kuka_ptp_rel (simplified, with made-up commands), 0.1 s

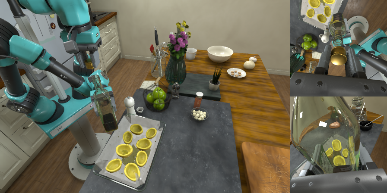R joints -32 33 130 -113 87 -32, 583 -56 215, 82 -55 -14, -56 -83 -1, 62. L joints -43 40 48 -15 105 163, 578 -56 434, 0 0 -100, -85 -53 0, 32. Camera 1002 -302 674, -47 58 -66, 80 60 -5

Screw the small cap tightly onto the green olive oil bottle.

R: GRIP(51.6)
L: GRIP(0.0)
